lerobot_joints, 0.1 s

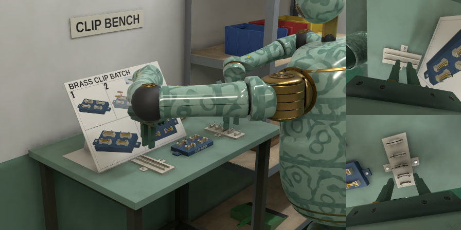R joints 104 33 -109 99 -114 86 -141, 505 -154 46, 0 0 -100, 1 -100 0, 52. L joints 96 47 -91 96 119 -104 -8, 532 252 84, 1 0 -100, 100 1 1, 18. Torso joints 272. Base. Camera -453 1203 661, 64 -69 -33, -73 -68 0
{"right_j1.pos": 104.3, "right_j2.pos": 33.5, "right_j3.pos": -109.2, "right_j4.pos": 98.8, "right_j5.pos": -114.4, "right_j6.pos": 86.2, "right_j7.pos": -141.1, "right_grip.pos": 48, "left_j1.pos": 96.0, "left_j2.pos": 46.8, "left_j3.pos": -90.7, "left_j4.pos": 95.5, "left_j5.pos": 118.8, "left_j6.pos": -104.0, "left_j7.pos": -7.9, "left_grip.pos": 16, "t1.pos": 271.6, "forward.pos": 0.0, "left.pos": 0.0, "turn_left.pos": 0.0}

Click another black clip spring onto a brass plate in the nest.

{"right_j1.pos": 103.2, "right_j2.pos": 33.4, "right_j3.pos": -109.4, "right_j4.pos": 98.4, "right_j5.pos": -115.0, "right_j6.pos": 85.2, "right_j7.pos": -140.6, "right_grip.pos": 48, "left_j1.pos": 96.0, "left_j2.pos": 46.8, "left_j3.pos": -90.7, "left_j4.pos": 95.6, "left_j5.pos": 118.8, "left_j6.pos": -104.0, "left_j7.pos": -7.9, "left_grip.pos": 16, "t1.pos": 271.6, "forward.pos": 0.0, "left.pos": 0.0, "turn_left.pos": 0.0}
